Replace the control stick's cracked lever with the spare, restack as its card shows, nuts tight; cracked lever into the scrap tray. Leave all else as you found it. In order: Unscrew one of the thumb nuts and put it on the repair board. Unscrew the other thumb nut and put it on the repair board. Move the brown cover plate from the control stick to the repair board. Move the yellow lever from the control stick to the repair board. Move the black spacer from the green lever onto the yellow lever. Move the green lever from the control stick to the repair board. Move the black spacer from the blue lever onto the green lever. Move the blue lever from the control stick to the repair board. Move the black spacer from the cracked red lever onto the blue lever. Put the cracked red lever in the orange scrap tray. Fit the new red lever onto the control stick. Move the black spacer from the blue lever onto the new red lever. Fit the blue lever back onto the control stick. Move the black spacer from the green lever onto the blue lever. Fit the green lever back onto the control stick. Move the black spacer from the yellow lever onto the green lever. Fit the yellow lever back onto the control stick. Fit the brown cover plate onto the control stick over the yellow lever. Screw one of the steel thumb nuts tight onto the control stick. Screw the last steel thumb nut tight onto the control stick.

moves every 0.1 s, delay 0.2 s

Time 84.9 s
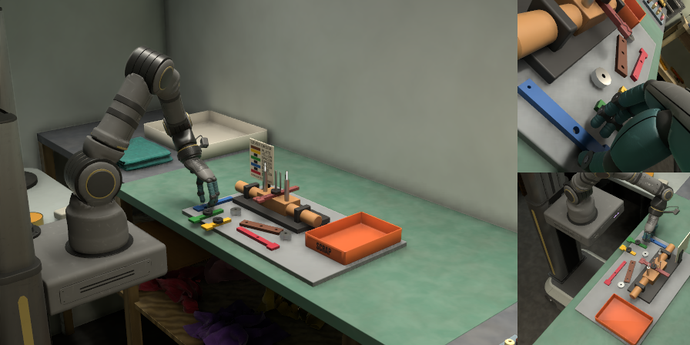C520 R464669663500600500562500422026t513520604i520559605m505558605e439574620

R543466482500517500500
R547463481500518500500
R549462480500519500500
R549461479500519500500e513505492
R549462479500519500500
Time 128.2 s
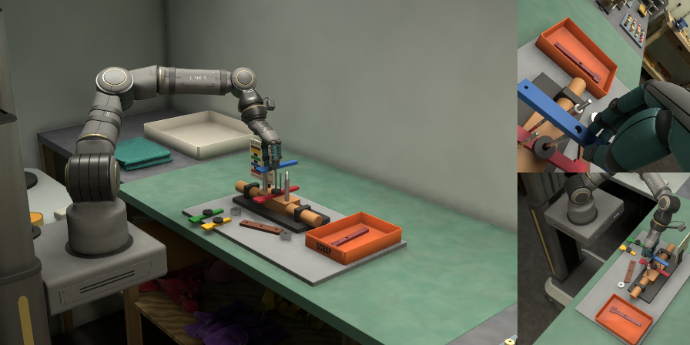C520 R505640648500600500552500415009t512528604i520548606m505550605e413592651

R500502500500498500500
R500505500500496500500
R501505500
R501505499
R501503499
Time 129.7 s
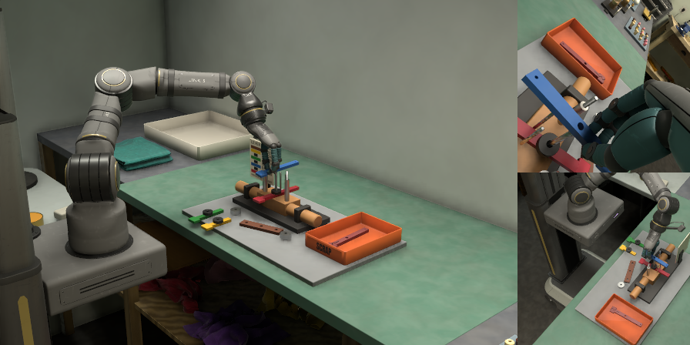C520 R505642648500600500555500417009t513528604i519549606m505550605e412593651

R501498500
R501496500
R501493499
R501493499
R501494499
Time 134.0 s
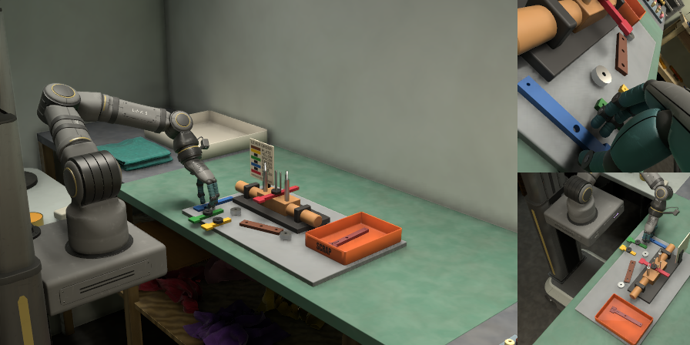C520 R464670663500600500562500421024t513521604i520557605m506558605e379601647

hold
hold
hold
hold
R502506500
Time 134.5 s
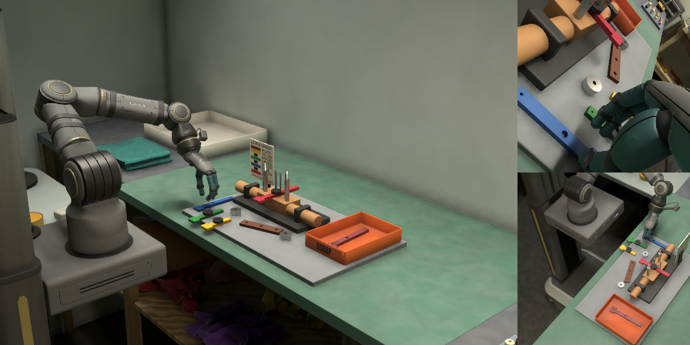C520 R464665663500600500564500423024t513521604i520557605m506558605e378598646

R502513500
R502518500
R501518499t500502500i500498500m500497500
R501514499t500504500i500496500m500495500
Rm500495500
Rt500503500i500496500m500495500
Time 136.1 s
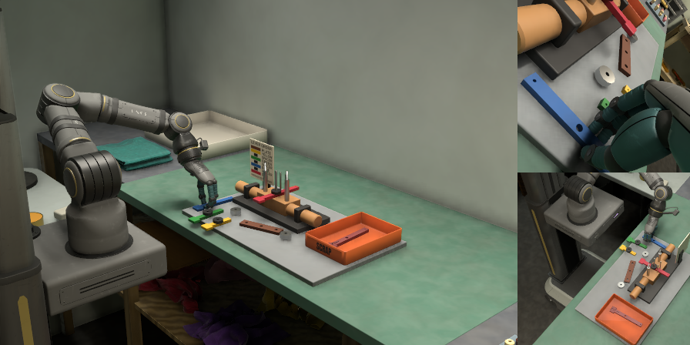C520 R464671663500600500564500423009t513527604i520549605m506548605e378601647

R502490499
R505478497
R510466492
R516454487500499500500
R522446482
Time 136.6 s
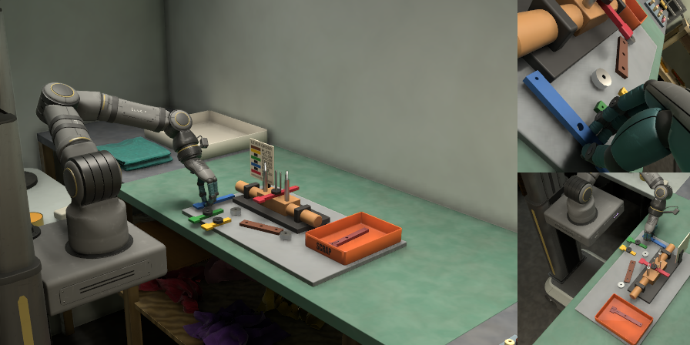C520 R464669662500600500564500423009t513527604i519549605m506548605e378600647

R525441480500499500500
R528439479500499500500
R533444479
R541454480500499500500
R551471483500498500500
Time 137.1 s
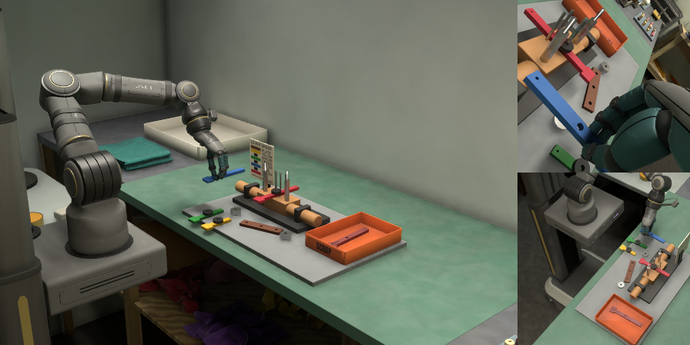C520 R472647656500600500565500424009t513527604i519549605m506548605e382591643

R559489486
R561503489
R556510492
R544513495500499499500
R529513497
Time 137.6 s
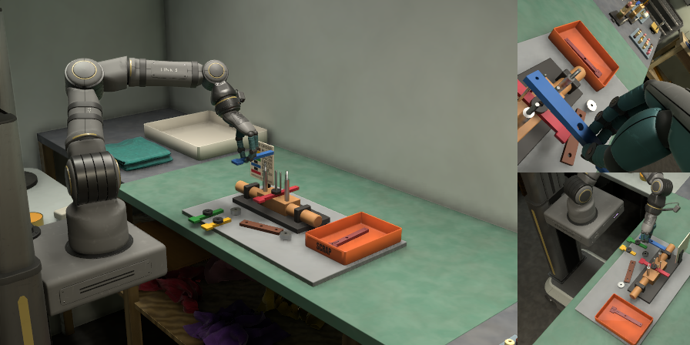C520 R493635649499600500566500425009t513527604i519549605m506548605e399586645

R516511498
R508507499
hold
hold
Rt500519493i499491497
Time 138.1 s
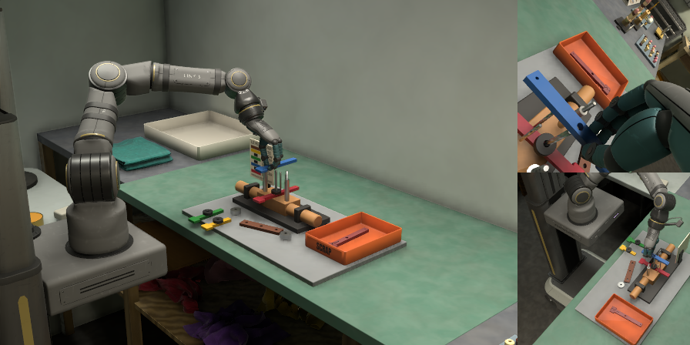C520 R505640648500600500567500425009t513527604i519549605m506548605e409588648

hold
hold
R499502499500499500500
R499505499
R500506499
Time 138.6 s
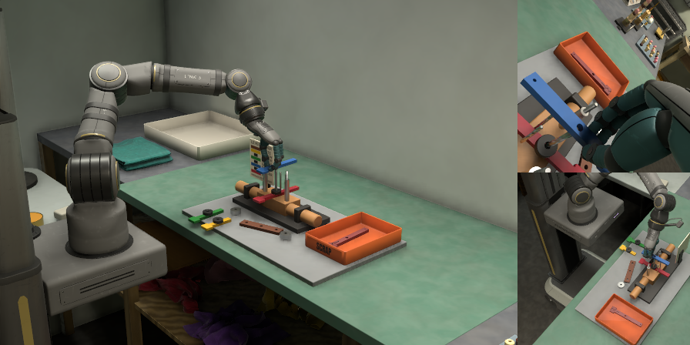C520 R506640648500600500567500425009t512527604i520549605m506548605e410588648

R501505499500499500500
R500503499
hold
R499501500
hold
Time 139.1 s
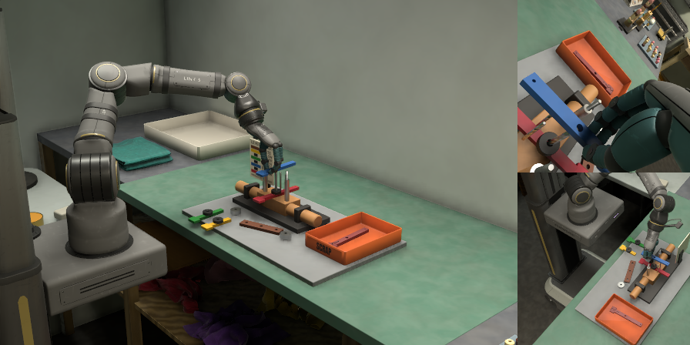C520 R505642648500600500568499426009t512527604i520549605m506548605e409589648

R501501501
hold
R501501500
hold
R500501499
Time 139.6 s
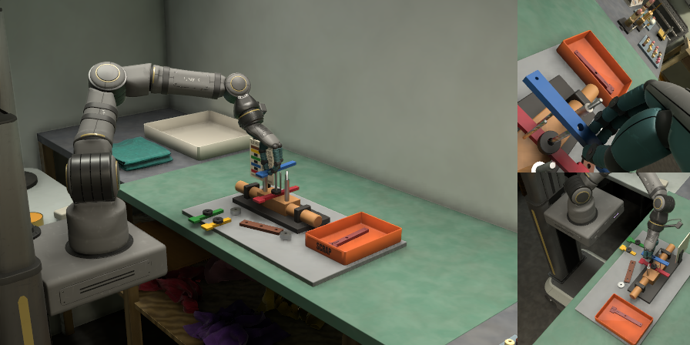C520 R505642648500600500568499426009t512527604i520549605m506548605e409589649

hold
hold
Rt502519493
hold
hold
hold
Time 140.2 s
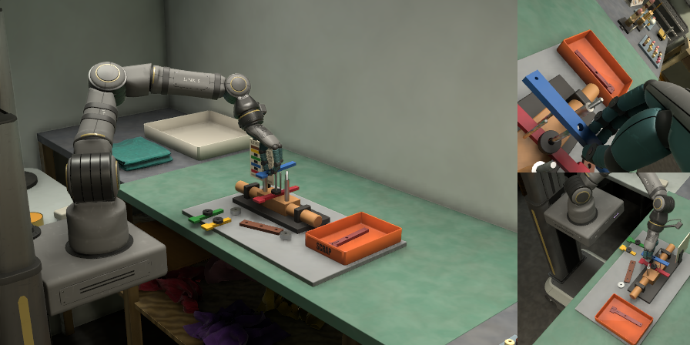C520 R505643648500600500568499426009t513527604i520549605m506548605e409589649

R501504500500501501500
R501509500
R501513500
R501516499500501500500
R501520499
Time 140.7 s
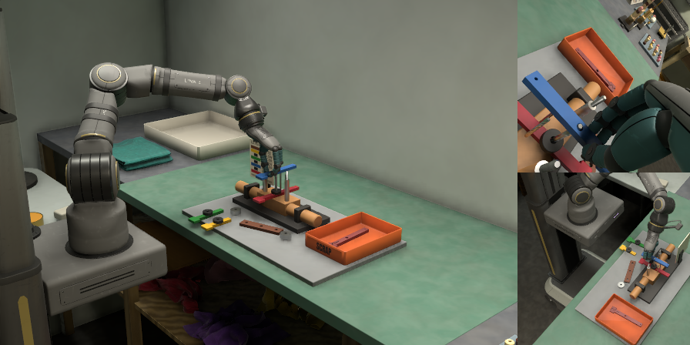C520 R505644648500600499567500426009t513527604i520549605m506548605e409589649

R500523499t501515495i499494498m499491496
R500522499t500505499i500498500m499497499
R500518500t500499500i500501500m500501500
R501512500t500499500i500501500m500501500
Rt500499500i500502500m500502500
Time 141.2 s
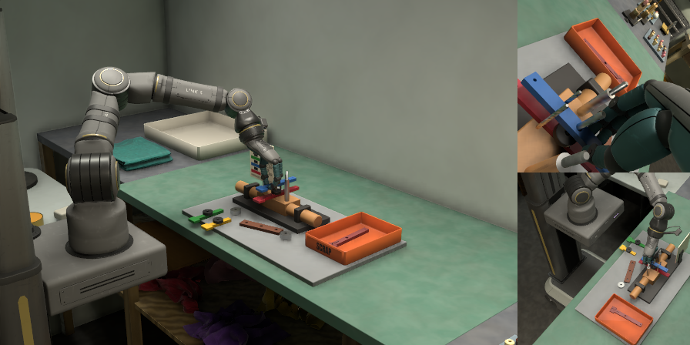C520 R505653648500600499567500425010t513526604i520549605m506549606e410592651

Rt500498500i500502500m500502500
Rt500495500i500506500m500507500
R500500499t500495500m500507500
Rt500498500m500505499
Ri500502500
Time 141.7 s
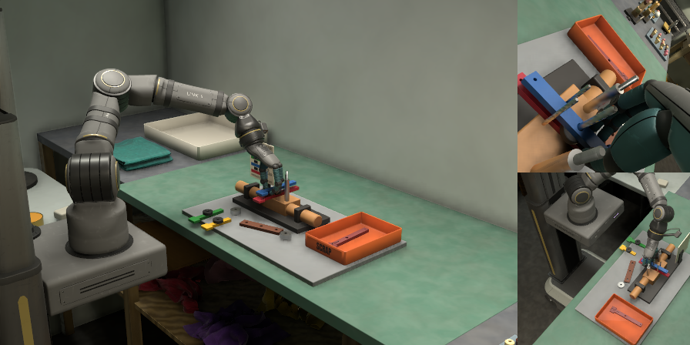C520 R505655648500600499567500425019t513522604i520554605m506554606e410593652

hold
R501496500
R501489500
R501480500
R501472499m499500500
R499470499t500495500i500506500m499506500
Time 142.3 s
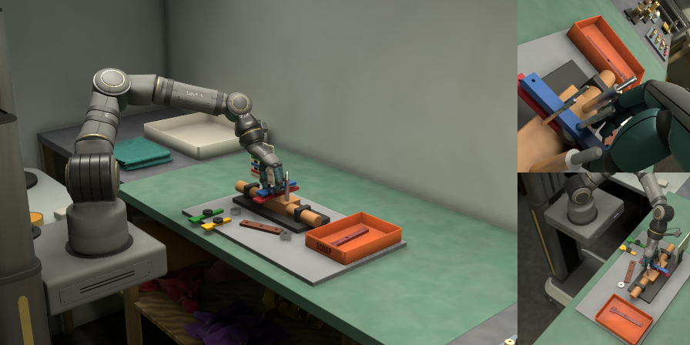C520 R505653648500600499567500425024t513521604i520557605m506557605e410592651

R495471499t500494500
R487481500i500505500
R478496500
R466511500
R454523499
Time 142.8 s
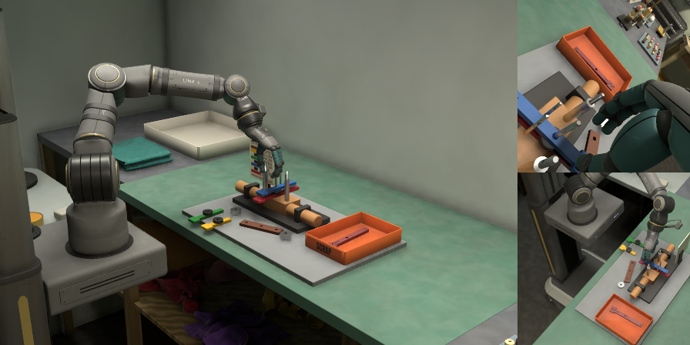C520 R504643648500600500567500425034t513516604i520563605m505563605e408589649

R446530499
R441533499e450502487
R443533499500499500500
R447531498
R456526498
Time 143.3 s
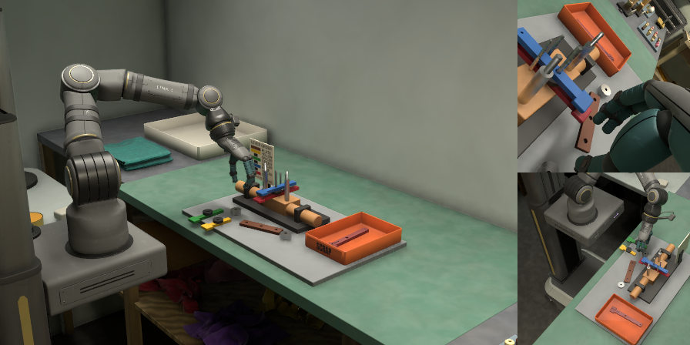C520 R485652648500600500567500425035t513515604i520563605m505563605e391589646

R466519499
R479512500
R490506500
hold
hold
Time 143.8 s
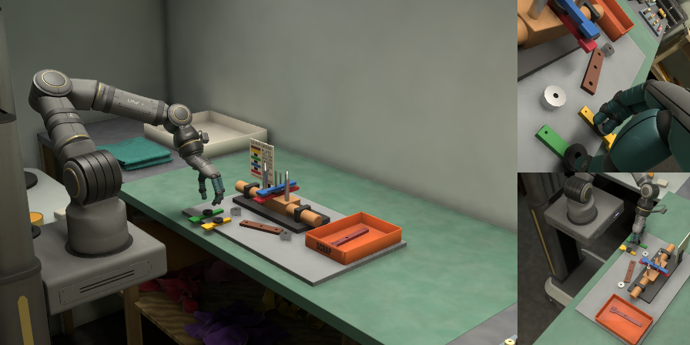C520 R467662648501600500567499426035t513515604i520563605m505563605e376591640

hold
R501506500
R500513500
R500518499
R501519499t500503500i500497500m500498500
R501514499t500506500i500495500m500496500
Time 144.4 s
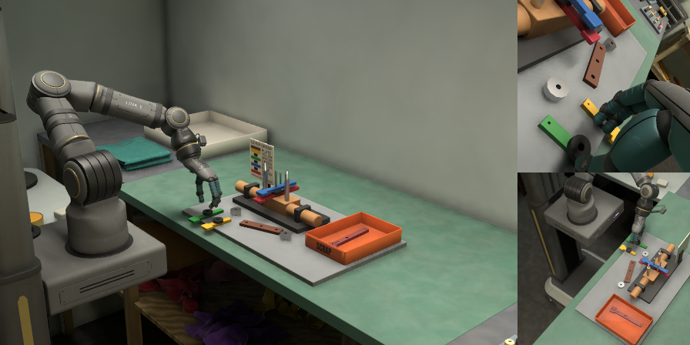C520 R466664648500600500567500426035t513515604i520563605m505563605e376592640

Ri500495500m500496500
Rt500505500i500495500m500496500
Rt500504500i500495500m500496500
Rt500504500i500495500m500496500
Rt500499500i500499500m500496500
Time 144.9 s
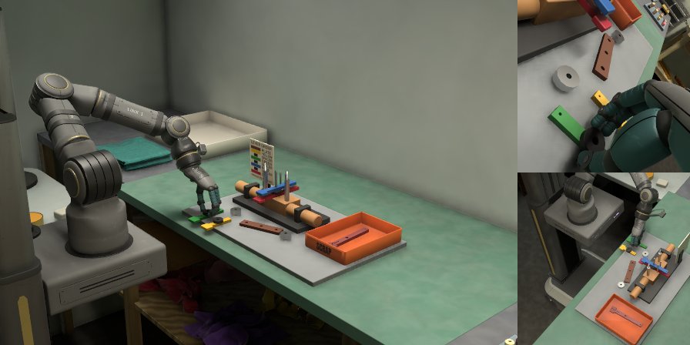C520 R465669648500600500567500426025t513521604i520558605m505559605e377594642

Rm500496501
Rm500495500
Rt500505499i500497499m500500499
Rt500510498i499495499m500499499
Rt500509498m500500499
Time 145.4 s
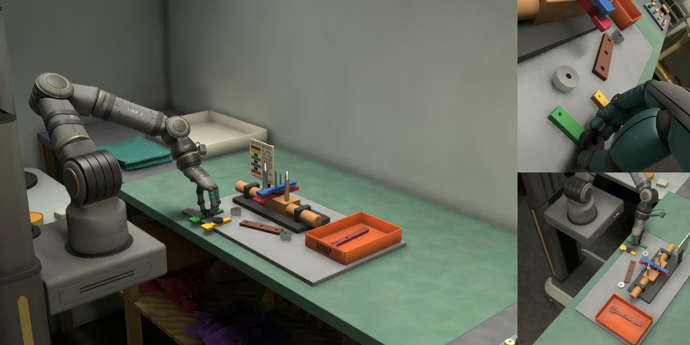C520 R465669648500600500567500426021t513520605i520555606m505553606e377594642

Rt501508498m500498499
R501497500t501509498i499494498m500496498
R502491500
R507484499500503500500
R515479499500507500500
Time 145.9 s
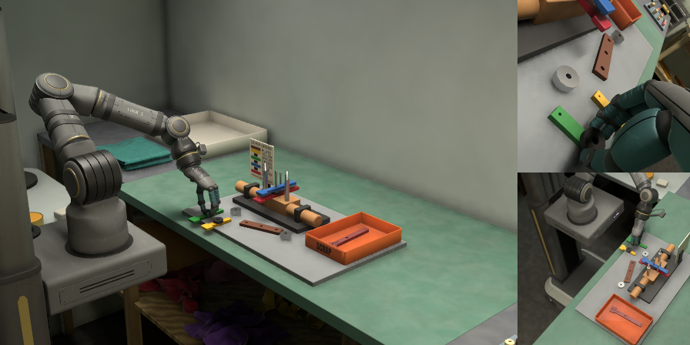C520 R465669648500600500567500426019t512523604i520555605m505555605e377594642

R527474499500512500500
R538470499500517500500
R546467498500520500500
R550465498500522500500t502510498
R552463498500522500500t502512497i499494499m500496499
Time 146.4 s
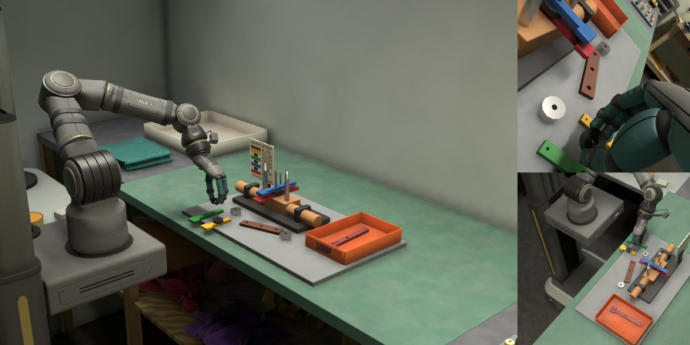C520 R473660648500600500558500419019t512523604i520554605m505554604e383593645

R552463498500523500500t502513496i499493498m500495498
R551465498500522500500i499492498
R548468499500521500500
R543475504500519500500
R537484510501516500500
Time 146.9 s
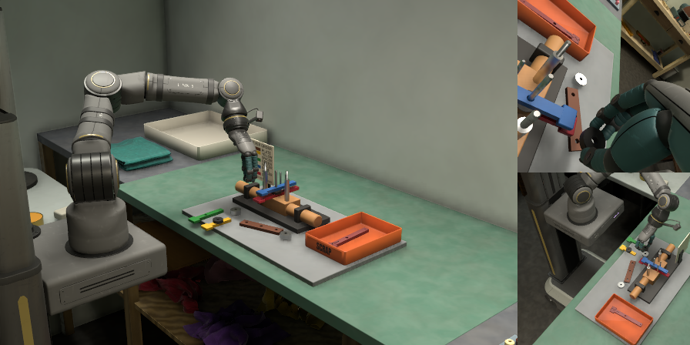C520 R496644647500600499526499403018t513524604i520555605m505554604e413596653

R528494512501512500500
R518502510501508499500
R510505506
R504503503500502500500t501510498i499493498m500496499
Rt501508498i499494498m500497499
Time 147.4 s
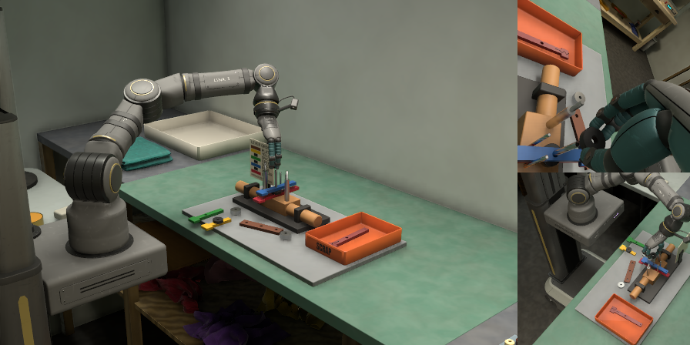C520 R508639651499600500507500400018t513524604i520555605m505554604e430600652

R501500500500500500500
Rt501509498
hold
hold
R500502500
